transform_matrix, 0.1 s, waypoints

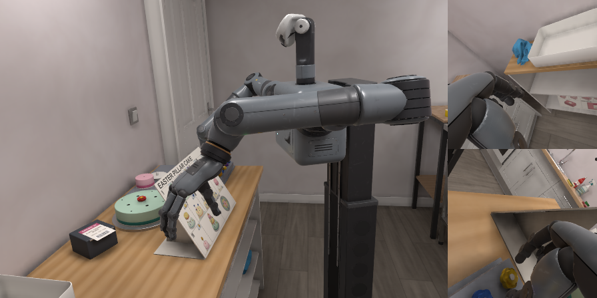R 385 -369 69, 18 9 -98, -10 99 8, 23, tips 17 19 123, 26 73 125, 6 44 75, -13 40 66. L 463 461 327, 0 0 -100, -91 -42 0, 96, tips 17 13 122, 29 -106 123, 6 -107 125, -18 -107 121. Base. Camera 443 1119 671, -9 -95 -29, -99 11 -8
right matrix: -0.979 -0.104 0.178 0.385 -0.088 0.992 0.094 -0.369 -0.186 0.077 -0.980 0.069; gripper: 0.023; thumb: 0.017 0.019 0.123; index: 0.026 0.073 0.125; middle: 0.006 0.044 0.075; ring: -0.013 0.040 0.066
left matrix: 0.423 -0.906 0.001 0.463 -0.906 -0.423 0.004 0.461 -0.003 -0.003 -1.000 0.327; gripper: 0.096; thumb: 0.017 0.013 0.122; index: 0.029 -0.106 0.123; middle: 0.006 -0.107 0.125; ring: -0.018 -0.107 0.121
base: 0.000 0.000 0.000

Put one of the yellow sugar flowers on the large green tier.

right matrix: -0.978 -0.103 0.180 0.385 -0.088 0.992 0.093 -0.369 -0.188 0.075 -0.979 0.053; gripper: 0.008; thumb: 0.017 0.030 0.123; index: 0.025 0.061 0.125; middle: 0.006 0.044 0.074
left matrix: 0.423 -0.906 0.002 0.463 -0.906 -0.423 0.004 0.462 -0.003 -0.003 -1.000 0.327
